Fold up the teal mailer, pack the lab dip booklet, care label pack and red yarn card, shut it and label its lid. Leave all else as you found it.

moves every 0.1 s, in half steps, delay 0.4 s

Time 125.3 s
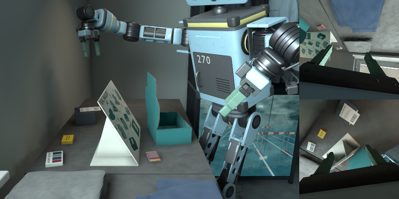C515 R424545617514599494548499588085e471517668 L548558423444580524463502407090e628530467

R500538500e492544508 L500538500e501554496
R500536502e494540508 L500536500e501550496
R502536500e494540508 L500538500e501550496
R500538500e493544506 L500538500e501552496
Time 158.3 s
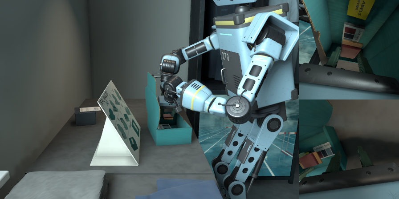C515 R516611627481598497487501599046e544552704 L521619589492585552401500484046e588585518

L500510502500500500500
L500502500
hold
L501480494
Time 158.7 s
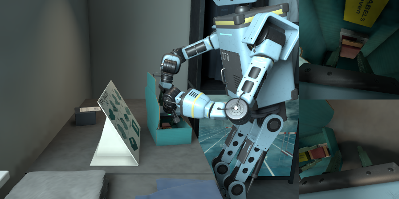C515 R515611628480598497484500599046e544552704 L521631592491585552401500484060e590587522

L503452485
L505426476
R501500498 L507410469500500500519
R501502469 L511414450e496474450
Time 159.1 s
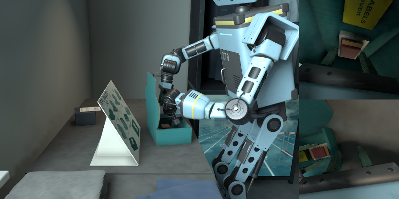C515 R515611628480598497484500599046e544552704 L521631592492585552401500484061e590587521

R501506428 L521434425
R502524421 L530460402
R502546442 L535478389
R501564471 L537488388
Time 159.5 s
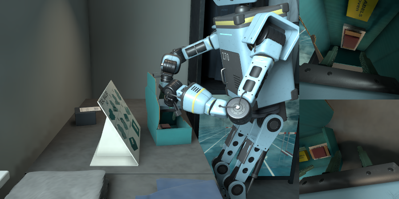C515 R515611627480598497484500599046e543552702 L522614586491585552401499484075e589583513

R499568488498500500460e510524481 L535488391
R499548496498500500460 L524492422
R500520500500500500460 L511498469
R500504502500500500471 L501500496
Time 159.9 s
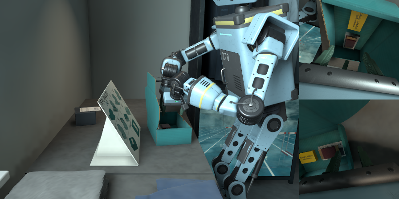C515 R516618613480598497484500599046e543558689 L529606564491585552401499484080e600577497

hold
R500500500
hold
hold
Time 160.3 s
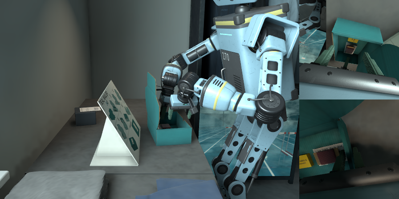C515 R516626612480598497484500599010e544560688 L533605551491585552401499484080e606573490

hold
hold
R500498510 L507498488484532504500
R502498524500500500500 L513496476467564508500
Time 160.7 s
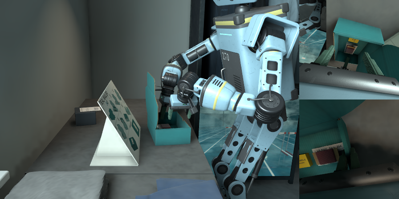C515 R516626612480598497484500599009e544560688 L533605551491585552401500484080e606573491

R499498539 L514494472459576510500
R500498549500498500500 L513496470459576510500
R499498556 L505494470463574515500
R499498556 L495494470466576521500
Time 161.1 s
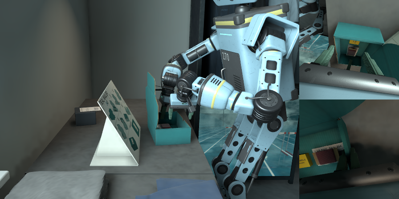C515 R516626614480598498484499599009e544560690 L534604549500590543400496507080e600570490

R498500558 L485494471470576528500
R498500558498498500500e513484552 L477496473473574533500
R499498554 L469496475477576534500
R499498548 L464494478482574535500
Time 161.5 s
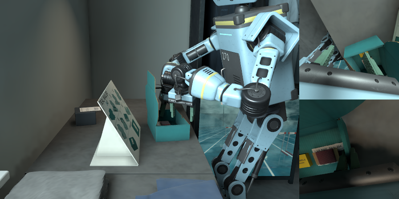C515 R516626626480598498483499599009e546558701 L535603543505599513421496562080e592564489

R499500539 L457494484489576538500
R499502529 L451496491495576540500
R499500515 L441496502504576540500e534470469
L436496509510574541500e527472475
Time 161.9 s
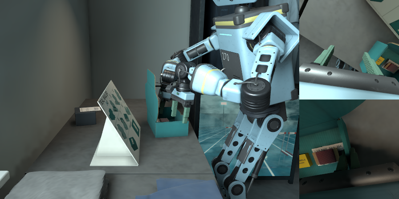C515 R515626638480598497482499598009e549555711 L529602537482598498469496595080e593559484

R500500500 L437494511511570538500
L442496514513566536500e505484488
L447494517516560531500e493488498
L453494518516552525500
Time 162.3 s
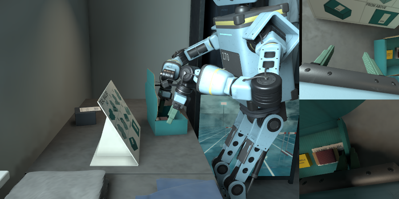C515 R515626642480598497482499598009e551555714 L517601537457589516526495596080e599553478

L456494521517548521500
L459498524519548518500
L460496530521548518500
L459494535523550517500e451554559
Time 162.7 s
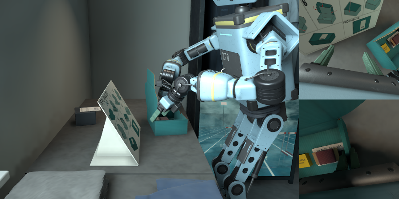C515 R515626642480598497482499598009e551555714 L504600540453574548570498571080e598551478

L464494546523550517500e439558579
L472498564524552513500e426542586
L480496562521542509500e432518574
L492500535511522503500
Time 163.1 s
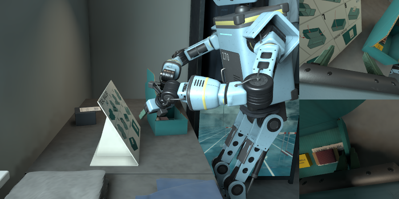C515 R515626642480598497482499598009e551555714 L496599546465561571589498545080e589559487

hold
hold
hold
hold
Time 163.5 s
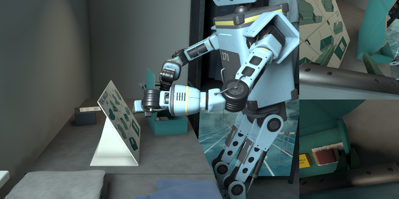C515 R515626642480598497483499598009e551555714 L492599557485548586599500517080e576565501

L518500516
L537500532
L549500531
L554498528
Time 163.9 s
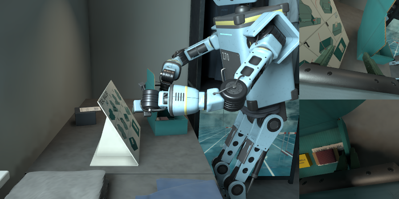C515 R515626642480598497482499598009e551555714 L492599557485548586598500517080e576564501

L554500534
L547500550
L538500563
L525502570
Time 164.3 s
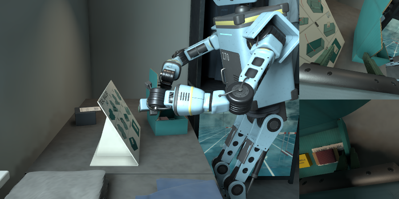C515 R515626642480598497482500598009e551554715 L501599563485549586598500518079e584567497

L506500568e482508521
L488500562500500500460
L476494547500500500460
R500500498500498500500 L475494531500500500460
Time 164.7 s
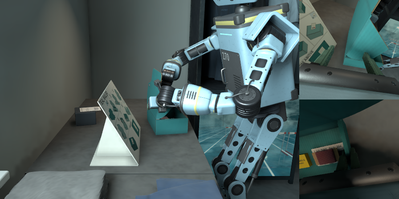C515 R515626642480598496482500598009e551554715 L510599577485549586599500517080e588570497

L483494514500500500473
L493498506
hold
L500500500500498500470
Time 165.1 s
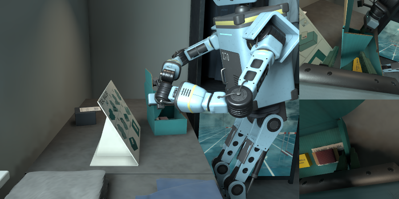C515 R515626642480598497483499599009e551555714 L506598586485549586599500517043e582571502

L500500500
L500500500500500502500
hold
hold
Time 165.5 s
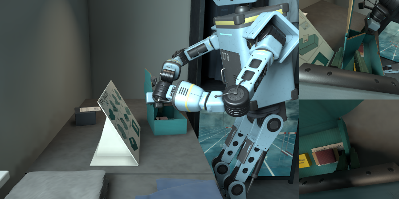C515 R515626642480598497483499598009e551555714 L505598586485549586599500517017e581571503

hold
R500500500500502500527
hold
hold
R500500500
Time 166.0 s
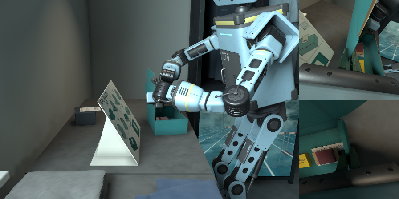C515 R515626642480598497482499598009e551554715 L505598586486549586599500516007e581571503

hold
hold
R500478500
R498438500498500500500
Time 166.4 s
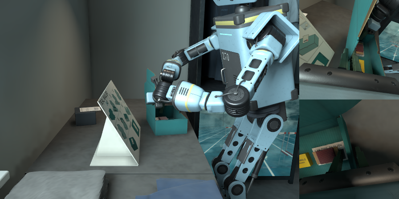C515 R515626642480598497482499598036e551555714 L505598586485549586599500517006e581571503

R493420512496488507524
R488434536492466518500
R482452554488450526500e545452586
R479464559486444528500e559450589
R474472554484444529520
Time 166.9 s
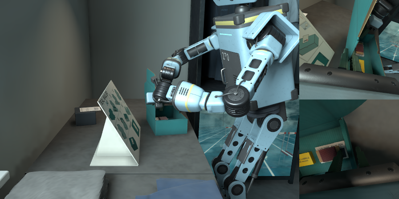C515 R515618642479598496481500598036e551550718 L505598586485549586599500517006e581571503

R470478544481444525500
R468482539482448521500
R468486528484458518500e523470525
R470492520485464514500
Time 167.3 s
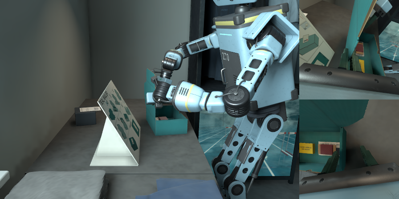C515 R511608653467591477447502585067e562540736 L505598586485549586599500517006e581571503

R471494517484466512500
R468492514484468512500
R469492509486468510500
R470494505485468508500e494536485
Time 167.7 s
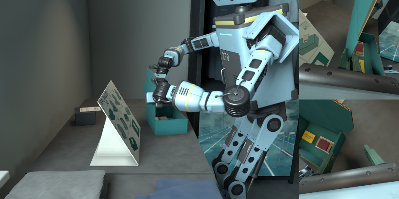C515 R504604660467582453420503560080e569534743 L505598586485549586599500517006e581571503

R466494502483464508500e490554476
R458496498479458507500e473562455
R453494491477456506500
R455492484477460506500
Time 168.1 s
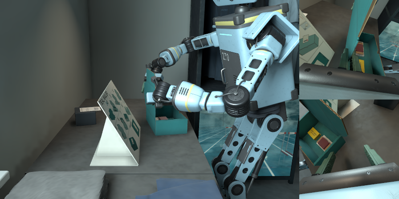C515 R497603663475573436408502539080e568538741 L505598586485549586599500517006e581571503

R462496480483466504500
R464496480484470504500
R467494473486474503500
R470498454490480500500
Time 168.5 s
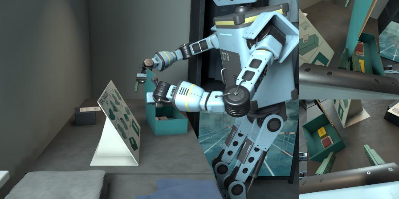C515 R488601662494560420400503509080e559549729 L505598586485549586599500517006e581571503

R477498448494488499500
R489500470498494500500
R497502495
hold
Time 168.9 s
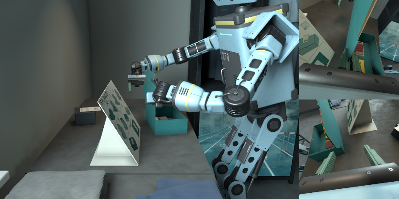C515 R481600656511550414401500487080e546551710 L505598586485549586599500517006e581571503

hold
R518500491500498500500
R539500484500496500500
R554500487
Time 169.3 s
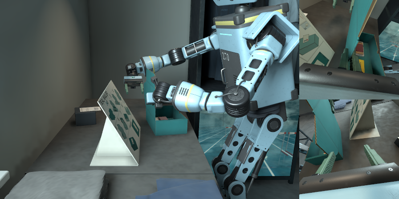C515 R479600650515548414402500483080e544551704 L505598586485549586599500517006e581571503

R559500488e540506562
R558500478
R555500464
R546500452
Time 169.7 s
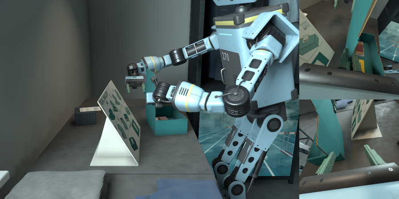C515 R484600648516549414402500481079e549553712 L505598586486548586599500516006e581571503

R538500445
R521500443
R505498443500500500460 L496498501500496500500
R491494453500500500460
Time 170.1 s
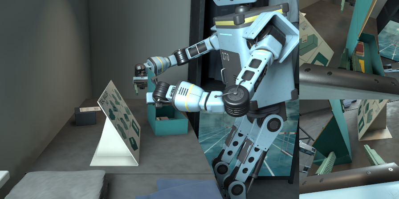C515 R496600643516549414402500481079e555554721 L506598586487549586599500515006e581571503

R486492466500500500460
R490494484500500500473e487494489
Re493494498
hold
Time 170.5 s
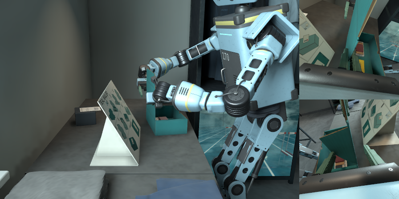C515 R499600630517549414402500481057e554556717 L505598586485549586598500517006e581571503

R500500500498502500490
R500500500500502500490
R500500500500500500490
R500498498500500500490
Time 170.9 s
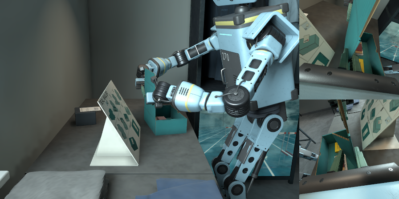C515 R498599628517549414402500480030e552555715 L505598586485548586598500517006e581571503

R500500500500500500490
R500500500500500500494
R500500500500500500495
hold
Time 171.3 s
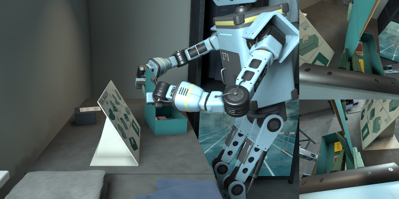C515 R498599628517548414402500481013e552556715 L505598587486548586599500516006e581571503

hold
hold
L512498497500496500540
L524498496500496500540
